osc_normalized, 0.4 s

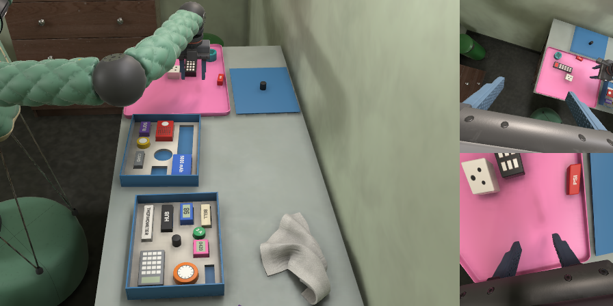R 753 -7 84, -1 0 -100, 99 -11 -1, 56. L 584 386 478, 43 0 -90, 0 -100 0, 110. Base. Camera 659 -1447 966, 12 75 -65, 99 -14 2

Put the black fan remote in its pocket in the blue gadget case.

[0.024, 0.676, -0.003, -0.010, -0.006, -0.015, -0.02, 0.000, 0.000, 0.000, 0.000, 0.000, 0.000, -1.00, 0.000, 0.000, 0.000]
